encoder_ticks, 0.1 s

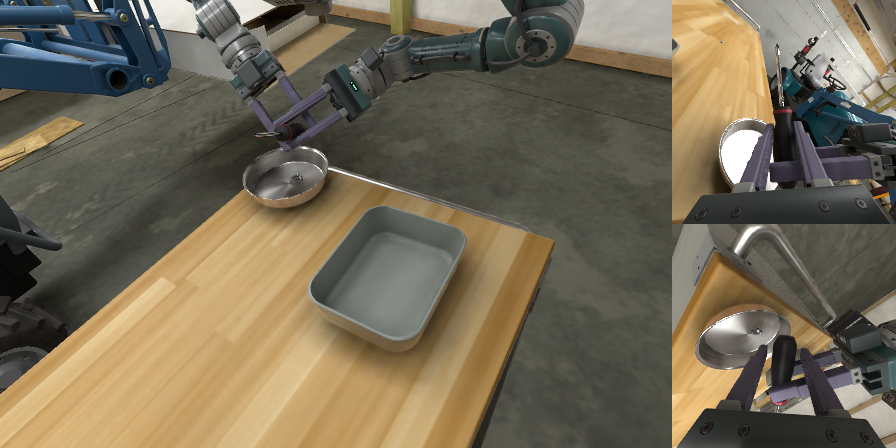R joints 54 37 -97 115 72 -36 14, 199 45 1040, -13 69 -71, -81 33 48, 48. L joints -29 22 -61 112 83 62 142, 225 67 1064, 98 -3 -21, 13 -69 71, 28. Torso joints 766. Camera 419 609 1395, -30 -66 -69, -84 53 -14
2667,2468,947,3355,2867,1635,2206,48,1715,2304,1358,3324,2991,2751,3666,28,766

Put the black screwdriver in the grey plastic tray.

2676,2484,950,3369,2880,1631,2200,48,1715,2304,1358,3324,2991,2751,3666,0,766
